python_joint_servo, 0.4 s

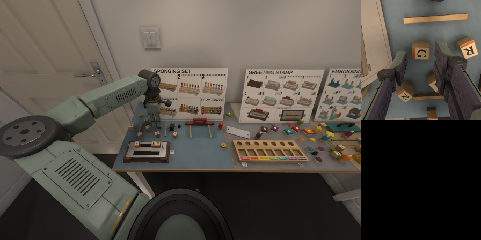R joints -68 104 89 105 77 87 58, 700 126 56, 0 0 -100, -100 7 0, 35. Torso joints 608. Base. Head 0 46. Camera 237 0 539, 70 0 -72, 0 -100 0
arm.servo_j([-1.193, 1.809, 1.559, 1.829, 1.338, 1.516, 1.011])
arm.gripper.move(0.035)
torso.move(0.608)
base.move(0.000, 0.000, 0.000)
head.move(-0.001, 0.799)

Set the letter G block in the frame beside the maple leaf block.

arm.servo_j([-1.193, 1.791, 1.582, 1.844, 1.362, 1.494, 1.000])
